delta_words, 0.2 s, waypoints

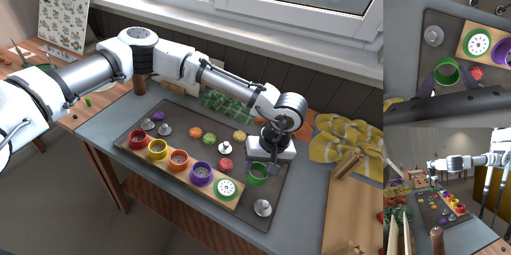R 208 497 319, 0 100 1, -100 0 7, 58. Base. Camera 568, 3 72 70, 100 -4 0

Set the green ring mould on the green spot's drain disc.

R left 51 up 7 near 17 tipaway 0 close 2 B500500500
